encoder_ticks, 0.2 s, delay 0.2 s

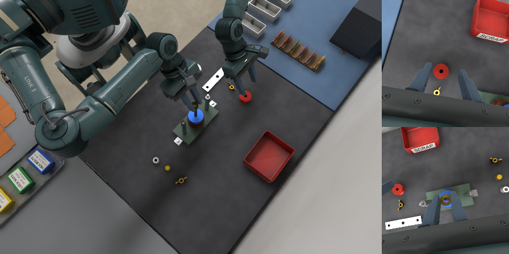R joints 88 19 -92 113 -123 91 95, 453 -12 149, 49 -1 -87, -1 -100 0, 21. L joints 105 39 -124 110 -122 55 85, 525 171 92, 51 -1 -86, 0 -100 1, 53. Torso joints 428. Base. Camera 677 -271 864, -24 26 -94, 76 65 -2
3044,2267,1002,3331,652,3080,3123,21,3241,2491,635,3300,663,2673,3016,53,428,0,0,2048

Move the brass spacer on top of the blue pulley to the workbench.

3027,2448,980,3489,617,3058,3113,11,3305,2372,717,3347,766,2790,3102,61,429,0,0,2048
